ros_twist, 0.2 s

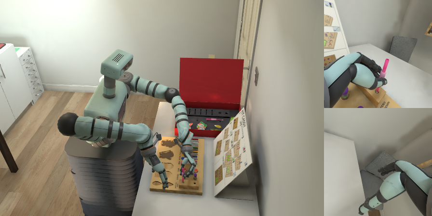R 400 -473 299, 0 0 -100, 64 -77 0, 81, tips 13 -10 103, 18 89 104, 3 90 105. L 485 -277 110, -43 -72 -55, -86 51 0, 8, tips 13 -29 105, 18 -49 105, 3 -49 106. Base. Camera 562 -1288 1266, -13 80 -59, 99 14 -4

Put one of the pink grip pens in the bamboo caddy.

right_twist: {linear: {x: 0.000, y: 0.000, z: 0.000}, angular: {x: 0.00, y: 0.00, z: 0.00}}
right_gripper: {position: 0.081}
right_thumb: {thumb_x: 0.000, thumb_y: 0.000, thumb_z: 0.000}
right_index: {index_x: 0.000, index_y: 0.000, index_z: 0.000}
right_middle: {middle_x: 0.000, middle_y: 0.000, middle_z: 0.000}
left_twist: {linear: {x: 0.002, y: 0.001, z: -0.046}, angular: {x: 0.00, y: 0.00, z: 0.00}}
left_gripper: {position: 0.000}
left_thumb: {thumb_x: 0.000, thumb_y: 0.000, thumb_z: 0.000}
left_index: {index_x: 0.000, index_y: 0.000, index_z: 0.000}
left_middle: {middle_x: 0.000, middle_y: 0.000, middle_z: 0.000}
cmd_vel: {linear: {x: 0.000, y: 0.000}, angular: {z: 0.00}}
